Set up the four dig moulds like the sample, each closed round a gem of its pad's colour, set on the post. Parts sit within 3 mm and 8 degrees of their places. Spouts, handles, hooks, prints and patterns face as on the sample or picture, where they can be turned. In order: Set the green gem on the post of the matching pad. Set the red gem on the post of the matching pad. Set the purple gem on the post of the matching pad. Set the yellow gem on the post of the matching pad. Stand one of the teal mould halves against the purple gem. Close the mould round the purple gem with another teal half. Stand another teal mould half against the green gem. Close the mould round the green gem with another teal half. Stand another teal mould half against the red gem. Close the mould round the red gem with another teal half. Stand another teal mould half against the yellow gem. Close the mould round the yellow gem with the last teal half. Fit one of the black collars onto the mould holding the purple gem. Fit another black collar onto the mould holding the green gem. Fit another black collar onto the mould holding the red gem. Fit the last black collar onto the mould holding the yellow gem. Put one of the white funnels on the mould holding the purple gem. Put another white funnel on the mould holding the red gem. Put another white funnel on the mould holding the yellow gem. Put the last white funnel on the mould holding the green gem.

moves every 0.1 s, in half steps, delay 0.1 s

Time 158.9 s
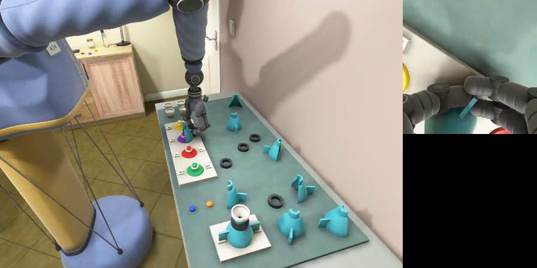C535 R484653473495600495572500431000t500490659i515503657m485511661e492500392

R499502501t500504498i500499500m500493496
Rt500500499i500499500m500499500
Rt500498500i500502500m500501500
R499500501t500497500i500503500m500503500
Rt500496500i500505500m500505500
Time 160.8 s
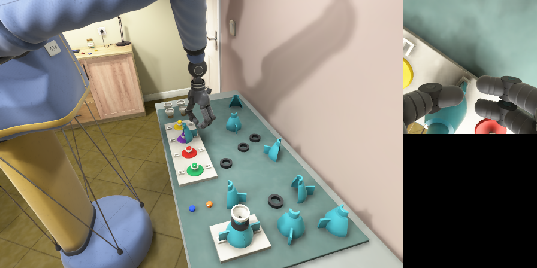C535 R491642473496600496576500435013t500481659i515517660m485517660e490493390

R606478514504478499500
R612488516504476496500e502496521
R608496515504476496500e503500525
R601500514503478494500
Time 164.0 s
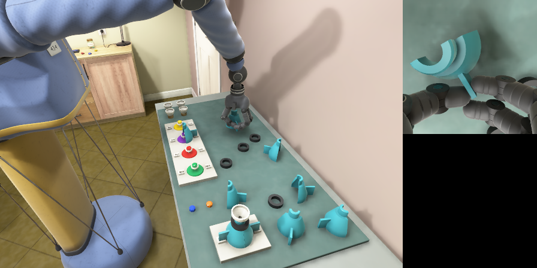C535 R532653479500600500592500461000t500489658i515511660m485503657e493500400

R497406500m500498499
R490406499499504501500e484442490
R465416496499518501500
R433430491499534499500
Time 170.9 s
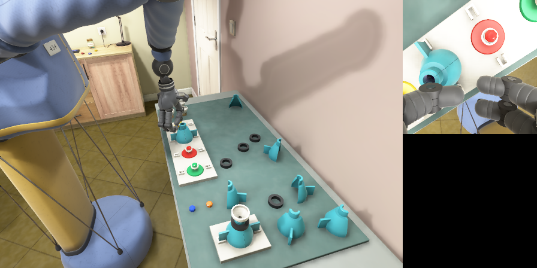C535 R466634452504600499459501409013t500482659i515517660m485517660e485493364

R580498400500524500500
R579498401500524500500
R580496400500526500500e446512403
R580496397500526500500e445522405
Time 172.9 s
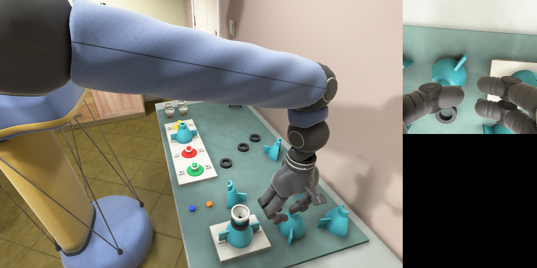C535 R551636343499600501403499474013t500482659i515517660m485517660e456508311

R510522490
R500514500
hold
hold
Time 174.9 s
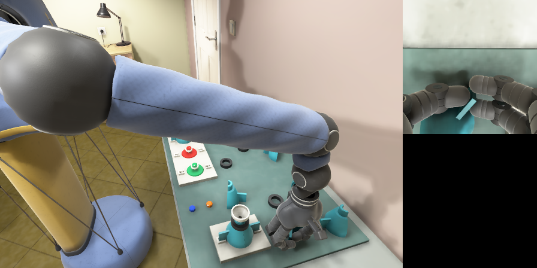C535 R555658339500600500402500480000t500488659i515509659m485510660e460521314

R497476503
R496456501t500509495i500496499m500491496
R492430506m500490495
R483412512500504500500t500509495m500489495e487460490
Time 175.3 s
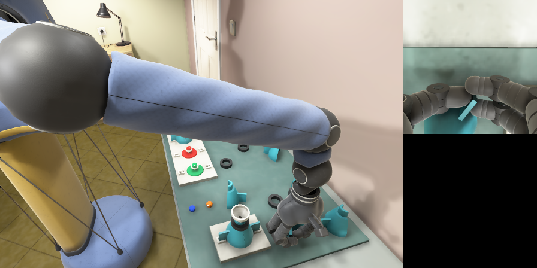C535 R555654339500600500402500480000t500490658i515504657m485511660e459519313

R465408527500512500500i500497499
R444418546500518500500
R422442564501524501500
R408464575501528501500t500510494m500488493
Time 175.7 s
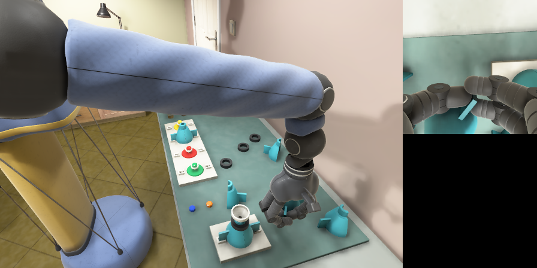C535 R548637345502600500401501487000t500490659i515503657m485511661e452511307

R400484581501532501500
R397494587504532501500e473508474
R394500590504534501500e478508479
R391500590504534501500e483510483
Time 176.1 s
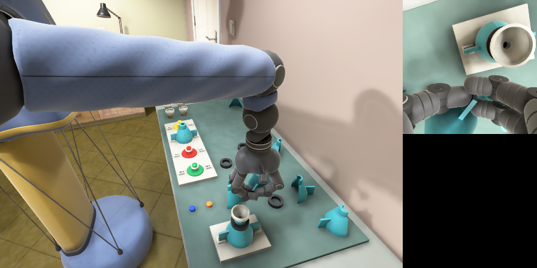C535 R528632361503600500400503509000t500490659i515503657m485511661e444511300

R391500590504534501500e490512493
R393498588504534501500e493510493
R393500588504534501500e501510501
R394498590504532501500e509504506
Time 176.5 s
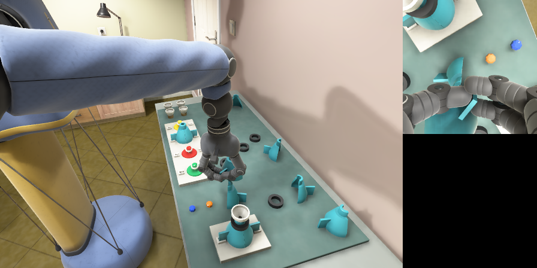C535 R506632379504600502406503533000t500490659i515503657m485511661e441512297

R393504588504532504500e517508514
R394504587504534504500e523508517
R401514582504532501500e529510522
R411524575504528501500
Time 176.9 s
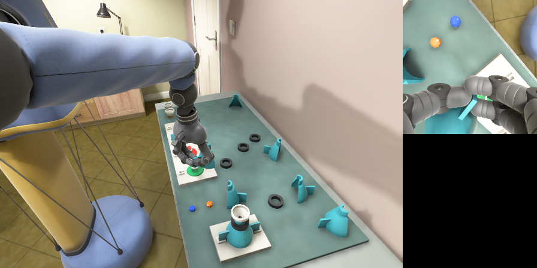C535 R485632397504600503417502555000t500490659i515503657m485511661e445513300

R429542559503522503500
R450550540503514503500
R471546522501508501500
R486532509
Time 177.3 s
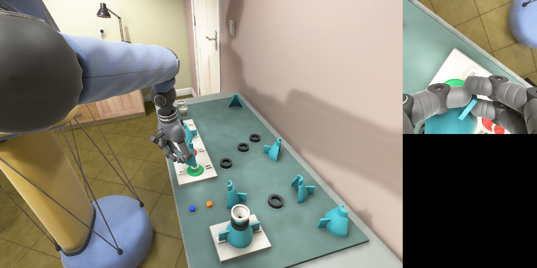C535 R470640410504600504427501568000t500490659i515503657m485511661e454517307

R496514504
hold
hold
hold
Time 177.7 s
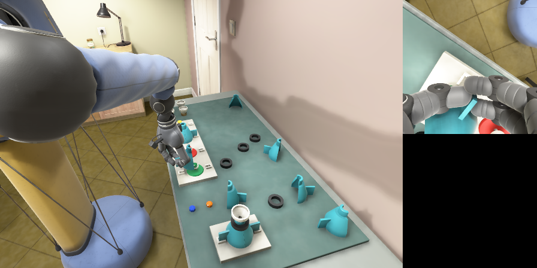C535 R468645411504600504428500569000t500490659i515503657m485511661e455520309

R501506499501500496500
R506514494503502494500
R506516491504504493500
R506514494503504491500t500509495m500487493
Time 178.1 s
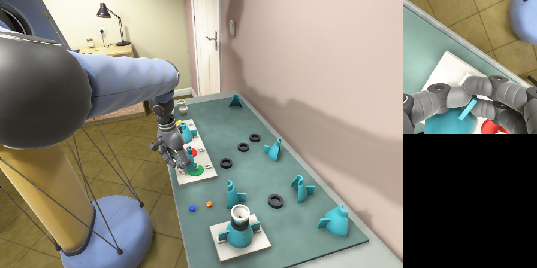C535 R470647410507600505429501570000t500490659i515503657m485511661e454521307

R504512499
R503510503
R501510504500500497500e497506497
R500512503e500504497
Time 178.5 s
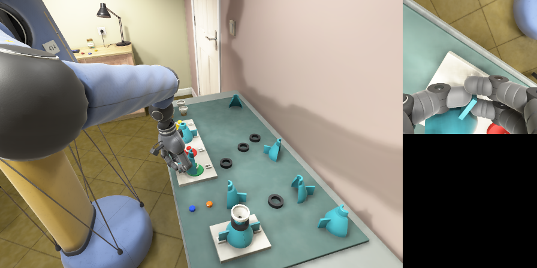C535 R471650410510599506430503571000t500490659i515503657m485511661e453524306

R497512500500500503500
R494512500499500507500m500486492
R496508501
hold
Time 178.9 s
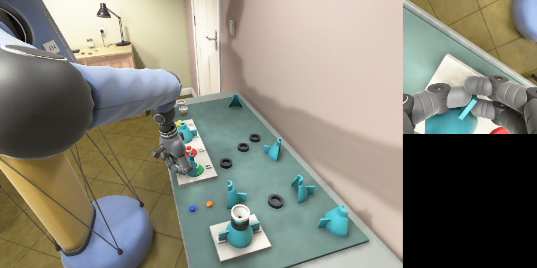C535 R471653409508600506430501571000t500490659i515503657m485511661e454524307

hold
R496498501499500501500t500507496m500489494
Rt500502499i500499500m500496498
Rt500499500i500501500m500501500
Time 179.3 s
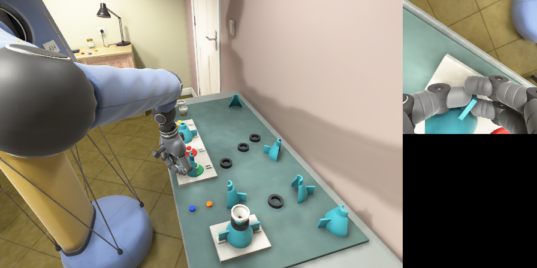C535 R471653410507600505430501571000t500490659i515503657m485511661e454524308

Rt500498500i500502500m500502500
Rt500496500i500504500m500504500
R499498501t500495500i500505500m500505500
Rt500495499i500508501
Ri500507501m500501499
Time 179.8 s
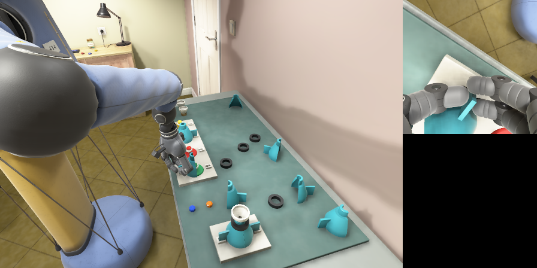C535 R471653409507600505430501571002t500486659i515507658m485514661e454524308

Rt500499500i500506502
hold
hold
hold
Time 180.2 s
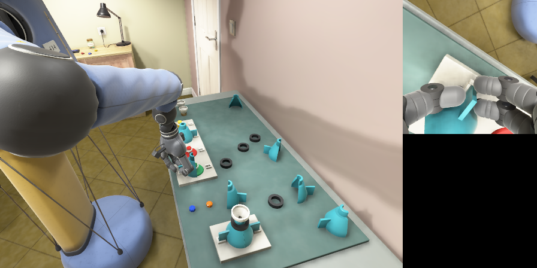C535 R471653410507600505430501571009t500484659i515514660m485516660e454524308

R497480500t500498500i500503501m500501500
R499458501
R501432501500504500500i500502500
R510416496500510500500m500501500e478458482
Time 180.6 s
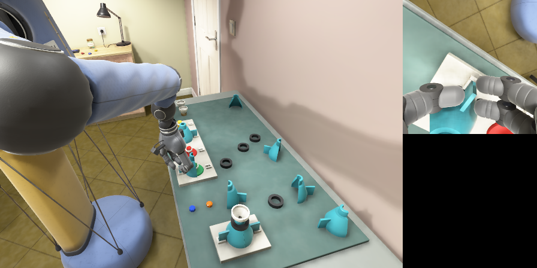C535 R471648409507600505430501571012t500482659i515516660m485516660e454523307

R538426478500530503500e474458478
R570446462500552506500
R595470450502570507500
R604490442502578507500
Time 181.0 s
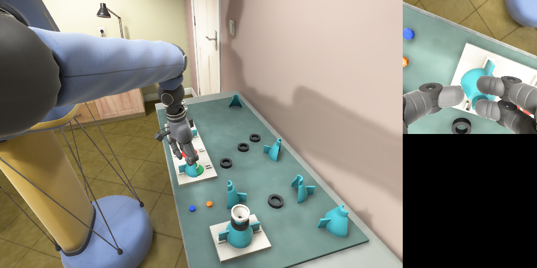C535 R481634404506600504452499588013t500482659i515517660m485517660e449515303

R606496439500582506500e493502493
R606496442499582504500e504498504
R607496444499580504500e512498511
R602496446497578503500
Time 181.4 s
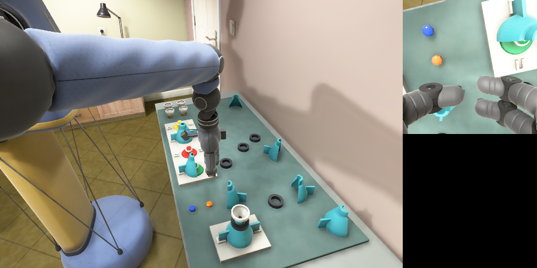C535 R504635390502600503510497599013t500482659i515517660m485517660e448514302

R594498449499572501500
R580502455497562500500
R563514464497548500500
R548522477497536500500
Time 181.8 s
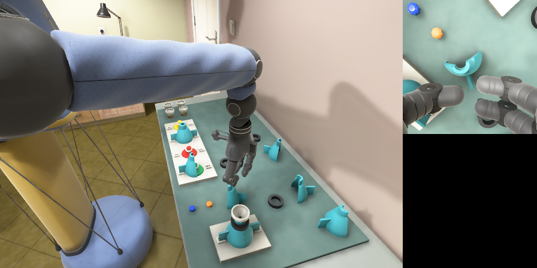C535 R524636379500600501557499582013t500482659i515517660m485517660e451516305

R527528487499522499500e516512515
R510524496499510499500
R500512500
hold
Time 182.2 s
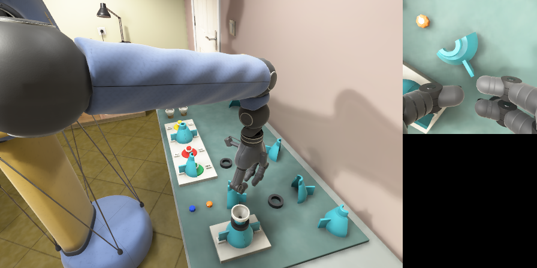C535 R529641376499600500568500573013t500482659i515517660m485517660e455518308

hold
hold
R499510504
R499524504499498499500
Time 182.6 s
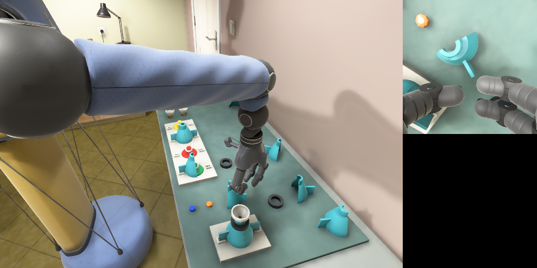C535 R529642376500600500568500574013t500482659i515517660m485517660e455518308

R497538506
R496546504
R497546503
R497542503t500505500i500496500m500495500
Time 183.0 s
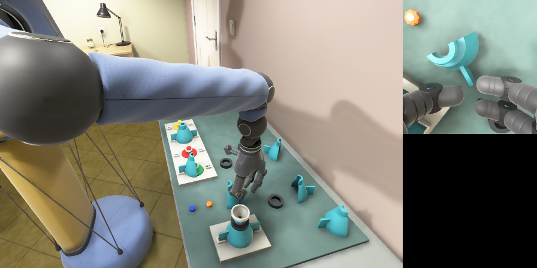C535 R529651377500600499567501574013t500482659i515517660m485517660e456522310

R499530501i500495500
R497522500t500505500i500495500m500495500
Rt500504500i500495500m500494500
R497500503t500504500i500495500m500494500
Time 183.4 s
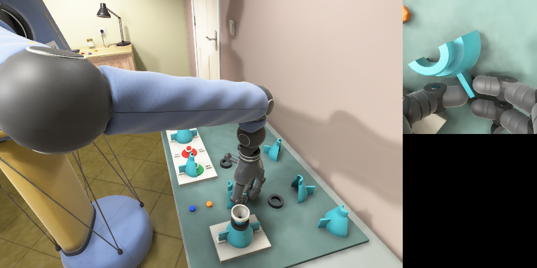C535 R529658377500600500567500574003t500487659i515512660m485512660e457526311

Rt500504500i500495500e504496501
Rt500501499i500499499m500499499
Rt500504496i500496497m500497497
Rt500507494i500493495m500495496
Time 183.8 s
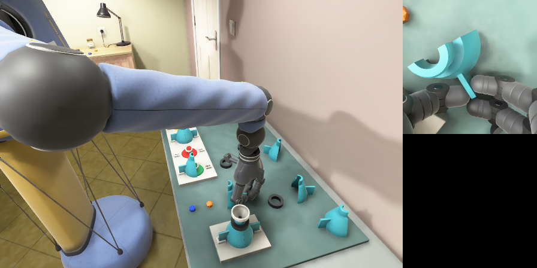C535 R529658377500600500567500574000t500489659i515510661m485507660e457525311

R497494500t500508494i500492495m500494496
R497482503t500509495i500490495m500495498
R494466506500498500500
R485450521500494500500
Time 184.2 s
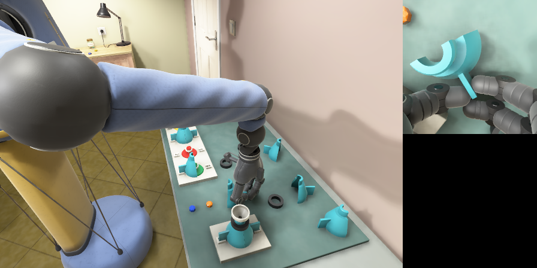C535 R529656377500600500567500574000t500490658i515511660m485503657e457524311

R472440540500488500500t500509494i500489494m500497498
R459448566501482501500i500488494
R448466583500476503500e520486522
R439484594500472503500e530488535
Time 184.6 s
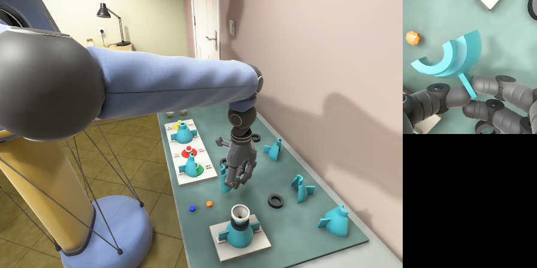C535 R522646387500600501559499581000t500490659i515511661m485502657e457521310

R438490599501472504500
R441498593501474504500
R445502586501476504500
R453504572503480503500e526504533
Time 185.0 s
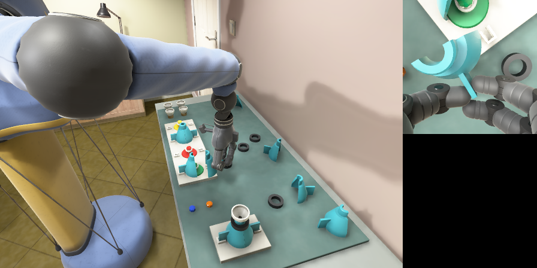C535 R510645407498600500542500591000t500490659i515511661m485502657e463519318

R461506557503484503500
R474508539501488501500
R483508523
R493504510501498501500
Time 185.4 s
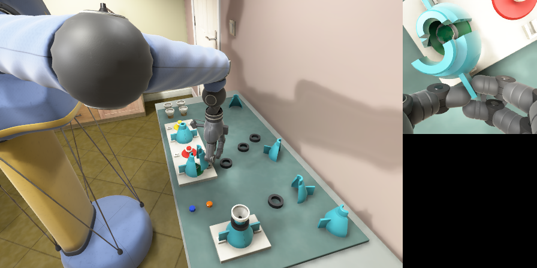C535 R503646418497600501532500595000t500490659i515511661m485502657e468520324

R497500503
hold
hold
R492500500
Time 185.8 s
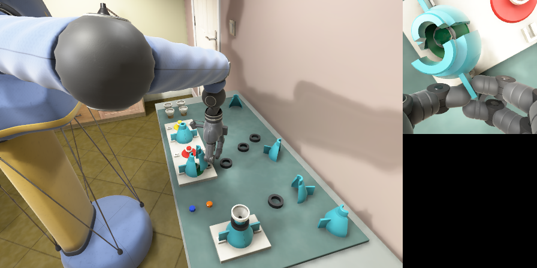C535 R503647418496600502531500595000t500490659i515511661m485502657e469520325

R486504497500500503500
R482506496
R484506496500500503500
R487506499500500503500
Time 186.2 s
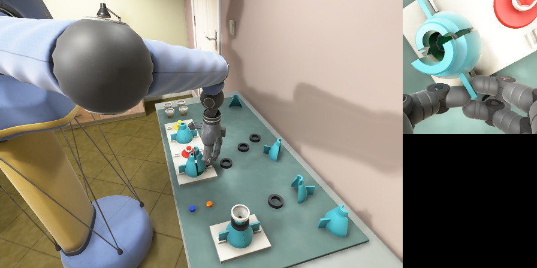C535 R501649417495600502531500595000t500490659i515511661m485502657e468521324

R492506500500500503500
R494510500
R496512501
R496514501501500496500
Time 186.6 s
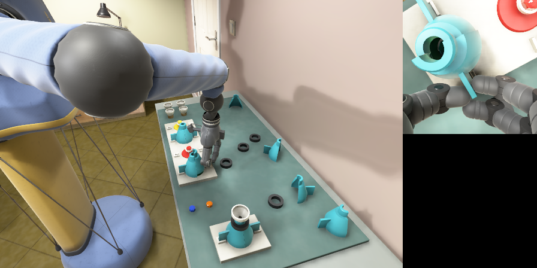C535 R499651417493600502531500595000t500490659i515511661m485502657e468523324

R496512501503500491500
R497506500
Rt500509495i500487493
hold
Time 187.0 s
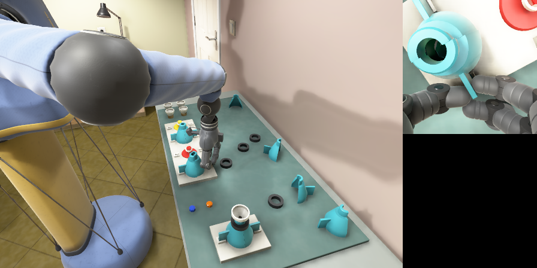C535 R499653417497600503531498595000t500490658i515511661m485502657e467524322

hold
R496500501t500504497i500493496m500498499
Rt500500499i500499500m500499500
Rt500498500i500502500m500502500
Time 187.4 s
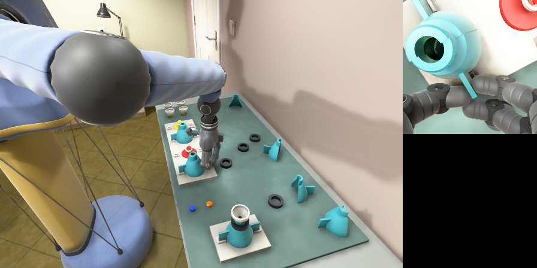C535 R499654417497600503531498595000t500490659i515511661m485502657e467525323

Rt500497500i500503500m500503500
Rt500496500i500505500m500504500
Rt500496500m500508501
Rt500497500i500502500m500508502
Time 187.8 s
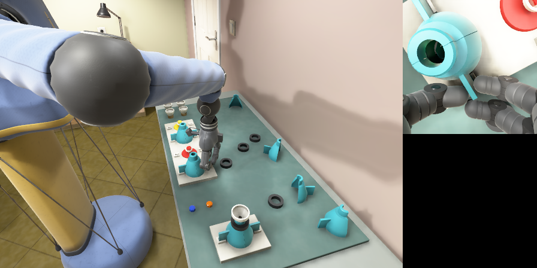C535 R499654417497600503531498595002t500486658i515515661m485506657e467525322

Ri500500499m500507502
hold
Rm500503501
hold
hold
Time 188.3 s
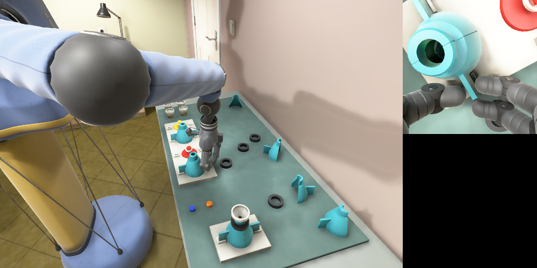C535 R499654417497600503531498595008t500484658i515515660m485514659e467525322

R499480501t500498500i500502500m500503500
R501460501
R513438496500502500500t500498500e493468493
R531428488499504499500e493456493
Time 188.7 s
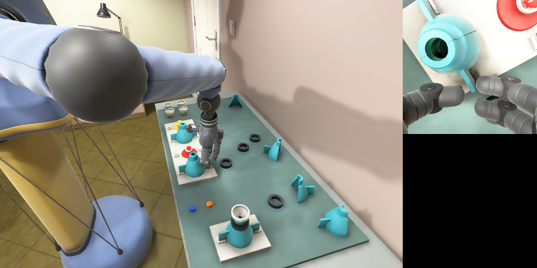C535 R500648417497600503531498595012t500482658i515517660m485517660e467523322

R565440476499506499500
R596466464497508500500
R614486457497510500500
R618494456499510499500e514498520
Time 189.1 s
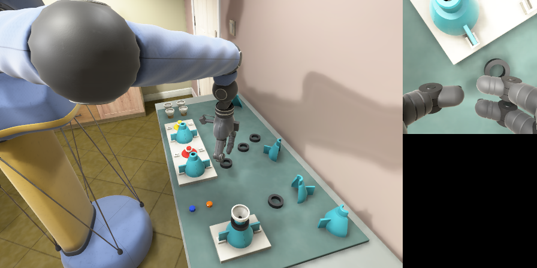C535 R516639411498600502536499593013t500482658i515517660m485517660e466516321

R617496454499510499500e519496527
R617496454497510497500e525500535
R618494456499512496500e529508542
R618496456499512496500e532508548
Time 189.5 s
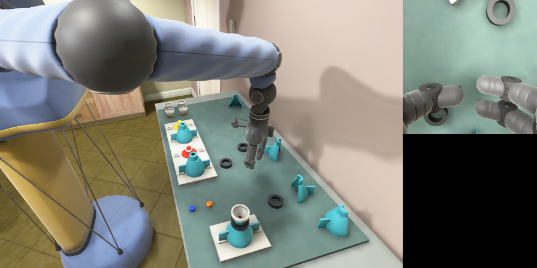C535 R541639401497600502543499590013t500482658i515517660m485517660e470515327

R618498456497510494500e536510557
R618498456496510496500e539510566
R614496457496510496500
R608496460499510496500
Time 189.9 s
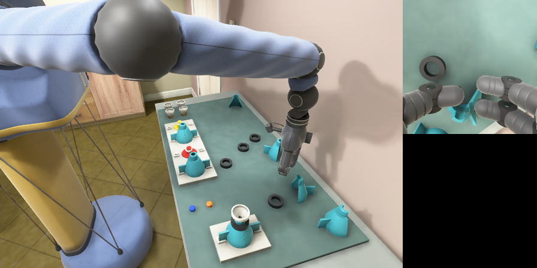C535 R567639391498600501550500587013t500482658i515517660m485517660e477516338

R591500466499508496500
R574504472497506494500
R548510482496504496500
R524512490
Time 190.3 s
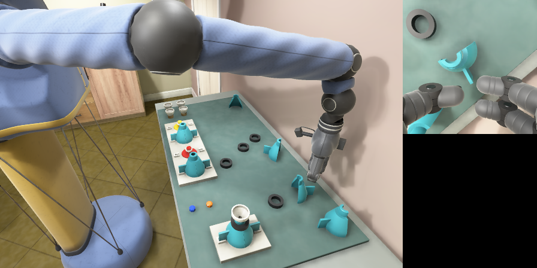C535 R585640383499600501555500584013t500482658i515517660m485517660e484520352

R506508497
R499502501
hold
hold
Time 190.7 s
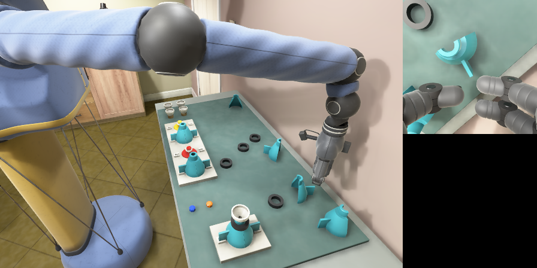C535 R587641382500600500555500584013t500482658i515517660m485517660e486522356

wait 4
R496496501
hold
hold
R496510501
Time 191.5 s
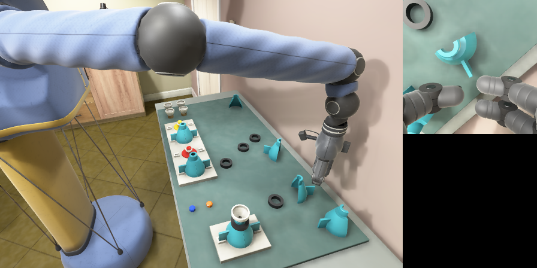C535 R587642383500600499555500584013t500482658i515517660m485517660e486522356

R496524501
R496538501
R496544501501500499500e507532515
R494548500
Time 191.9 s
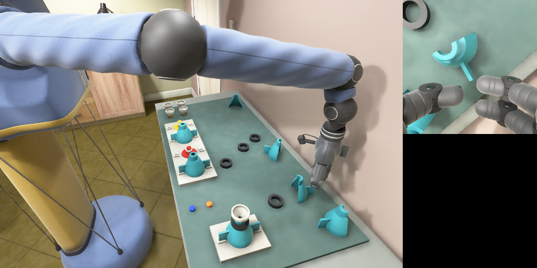C535 R587647383500600499555500584013t500482658i515517660m485517660e486525357

R496542501t500505500i500496500m500496500
R496530501i500495500
R496520501t500505500i500495500m500496500
R497510500t500504500i500495500m500496500
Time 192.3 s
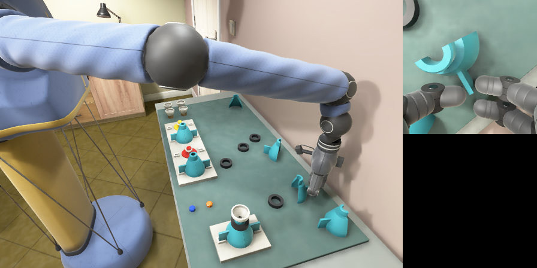C535 R587656383500600500555500584007t500485658i515514660m485515660e487530358

Rt500503500i500495500m500496500
Rt500503500i500495500m500496500
R496494501t500499500i500500499m500495501
Rt500501498i500498498m500500499
